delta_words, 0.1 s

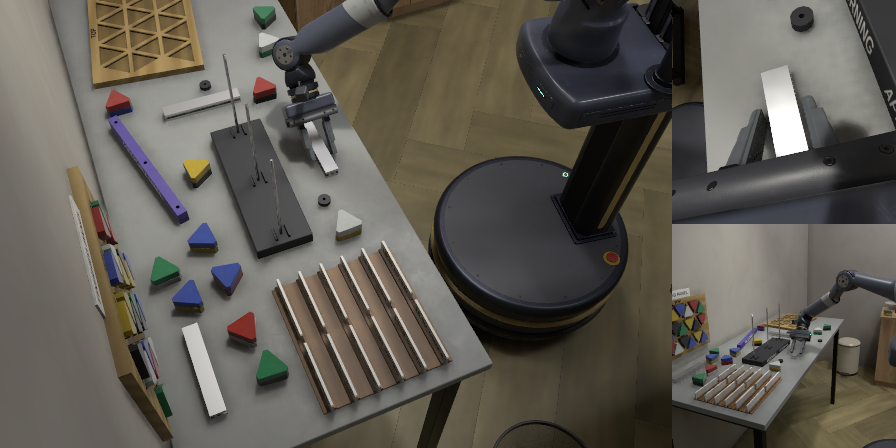R -40 1144 1001, 28 72 -64, -92 1 -40, 40. Base. Camera 1167, -1 82 57, 100 1 0

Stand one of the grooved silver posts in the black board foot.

R down 6 tipaway 0
